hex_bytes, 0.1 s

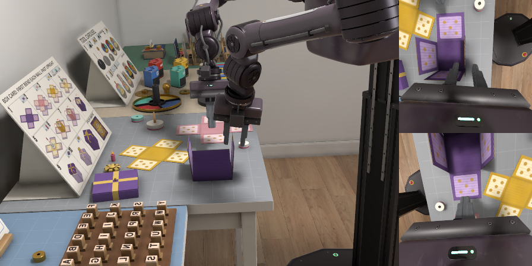R 5 480 1271, -1 96 -27, -100 0 3, 0. L 59 468 1116, -9 94 33, 99 13 -11, 29. Base. Camera 568, -2 37 93, 100 6 0

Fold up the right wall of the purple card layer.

7E08068208027CA800FFF80480084780F8037EAFF2800800800
